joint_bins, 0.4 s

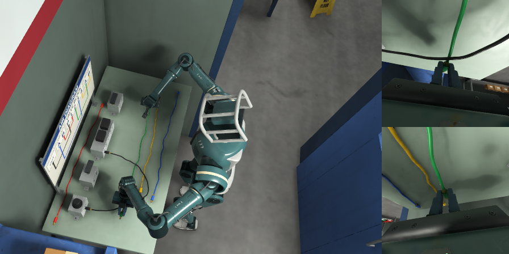R joints 98 44 -122 106 -108 89 -29, 438 -313 63, 4 -50 -86, 100 7 1, 13. L joints 95 56 -118 107 67 -90 144, 428 379 62, 1 50 -87, -100 2 -1, 13. Torso joints 462. Base. Camera 268 835 1910, -5 -49 -87, -97 -18 15

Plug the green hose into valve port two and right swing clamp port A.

162 137 126 144 127 124 72 1 149 112 141 142 134 118 88 0 129 128 128 128
